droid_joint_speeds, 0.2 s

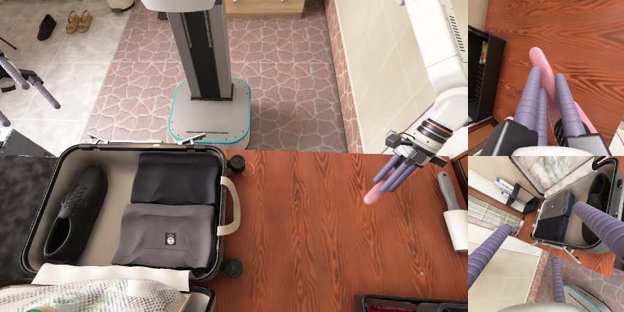R joints 169 63 -12 122 56 -29 57, 597 -272 1033, 63 72 -29, 73 -68 -9, 116. L joints 100 69 52 57 137 59 -124, 695 619 848, 52 -40 -76, -83 -45 -33, 30. Torso joints 703. Camera 943 268 1488, -44 -7 -89, -6 100 -5

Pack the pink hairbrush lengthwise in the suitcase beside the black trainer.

[0.00, 0.00, 0.00, 0.00, 0.00, 0.00, 0.00, 0.00, 0.53, 0.14, -0.12, 0.45, -0.48, -0.03, 0.55, 0.99, 0.000]
